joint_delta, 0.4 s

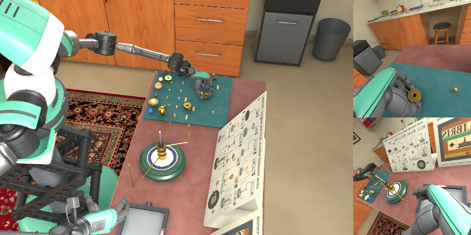R joints 107 134 -106 128 -45 59 -172, 296 -336 924, -8 88 -48, 96 -5 -27, 96, tips 15 -12 123, 21 106 124, 4 106 125, -13 107 122, -28 104 102. L joints 59 44 -54 81 38 -52 69, 680 241 774, 17 -34 -93, -90 -43 -1, 17, tips 15 -23 124, 15 -66 126, 6 -44 70, -10 -40 62, -21 -40 55. Torso joints 188. Base. Camera 493 -870 1869, 3 67 -74, 100 -7 -2

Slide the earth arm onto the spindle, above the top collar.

R500500500500500500499500t500500500i500500500r500500500 L521521515560534454474485t501493499i501507499m500500496r500499497l500500498 B500500500
